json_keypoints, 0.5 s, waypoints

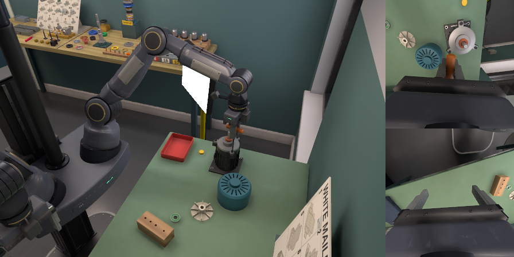R 318 -289 1082, 0 0 -100, 0 100 0, 110. L 530 387 1043, 0 0 -100, 3 100 0, 16. Camera 841 -414 1751, -41 66 -63, 85 52 0
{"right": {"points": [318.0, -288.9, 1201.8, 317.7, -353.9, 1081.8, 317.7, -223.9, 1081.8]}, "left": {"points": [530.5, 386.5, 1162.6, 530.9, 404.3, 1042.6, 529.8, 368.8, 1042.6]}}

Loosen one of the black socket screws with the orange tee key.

{"right": {"points": [318.1, -289.2, 1201.6, 318.0, -354.2, 1081.6, 318.0, -224.2, 1081.6]}, "left": {"points": [530.1, 386.4, 1162.8, 539.2, 390.0, 1042.8, 520.4, 383.1, 1042.9]}}
